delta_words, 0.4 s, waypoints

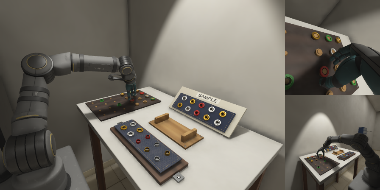R -61 325 781, 0 100 0, 25 0 97, 46, tips 13 10 105, 17 69 105, 3 68 105. Base. Camera 359, 0 38 93, 100 0 0

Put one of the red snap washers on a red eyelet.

R right 1 down 17 near 1 close 28t500515500i500487500m500488500 B500500500
